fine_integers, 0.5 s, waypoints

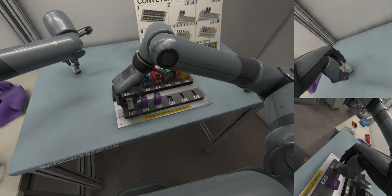R 402 -12 948, 2 -2 -100, -12 99 -2, 15, tips 17 30 123, 25 62 124, 6 61 125, -13 42 57. L 680 211 936, 0 0 -100, -78 -63 0, 33, tips 16 -22 123, 26 -72 124, 6 -70 125, -13 -40 67. Base. Camera 124 -15 1315, 60 -12 -79, -20 -98 0
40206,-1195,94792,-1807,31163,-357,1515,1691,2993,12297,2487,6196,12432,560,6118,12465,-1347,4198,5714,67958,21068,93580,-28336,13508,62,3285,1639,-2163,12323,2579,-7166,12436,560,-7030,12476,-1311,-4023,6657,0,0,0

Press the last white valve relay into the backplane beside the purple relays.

40224,-1193,94379,-1806,31155,-381,55,2226,6989,10212,2289,3919,11445,560,3820,11251,-1323,4119,5757,67939,21010,92496,-28365,13510,88,1864,1643,-2727,12327,2543,-6387,12437,560,-5957,12482,-1332,-4001,6569,8,-2,3
